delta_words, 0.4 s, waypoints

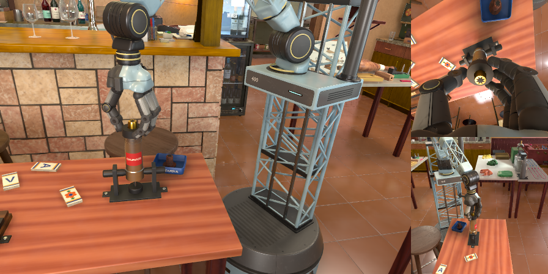R -184 346 758, 0 100 -1, 97 0 -23, 53, tips 0 -38 175, 30 25 176, 0 38 178, -30 25 176. Camera 570, 3 43 90, 100 -6 0

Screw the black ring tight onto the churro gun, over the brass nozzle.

R down 1 away 1 cw 45 close 15t500512497i500498500m500484497r500498500
